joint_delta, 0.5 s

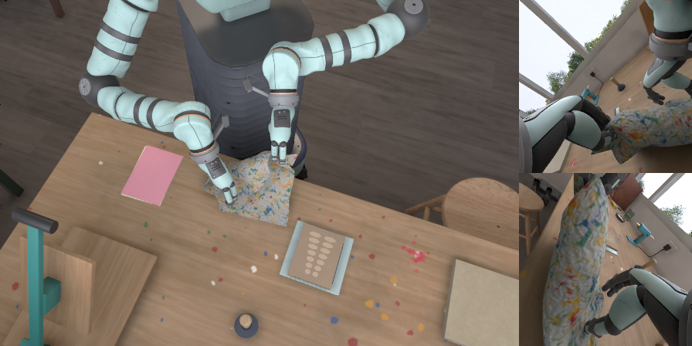R joints 18 45 -16 120 58 -93 59, 462 -261 44, -4 0 -100, 99 12 -4, 53, tips 12 6 105, 18 72 106, 3 72 105. L joints 86 18 -79 100 52 -91 111, 481 -134 139, 22 -10 -97, -89 38 -24, 1, tips 13 -33 103, 18 -46 105, 4 -46 105. Torso joints 218. Camera 888 -377 968, -41 20 -89, 42 91 1

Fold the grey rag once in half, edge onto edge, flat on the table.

R524529520492569477492503t500499499i500501500m500501500 L525508530502547476491499t501489496i499509496m500504498
